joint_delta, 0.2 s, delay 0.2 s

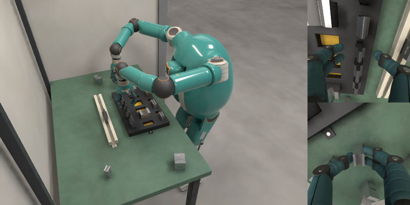R joints 76 77 -71 113 89 -80 78, 419 -288 56, 1 0 -100, 91 -42 1, 14, tips 0 -16 145, 12 15 146, -12 15 146. L joints 99 37 -80 91 -85 84 76, 454 21 92, -2 1 -100, 100 3 -2, 57, tips 0 38 146, 12 -36 147, -12 -36 147. Torso joints 480. Base. Camera 689 1041 926, -29 -73 -62, -93 37 -1

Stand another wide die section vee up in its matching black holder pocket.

R584475522545564432552486t500530483i500474487m500475488 L483648510634521504610512t500506500i500493500m500494500 T502 B500500500
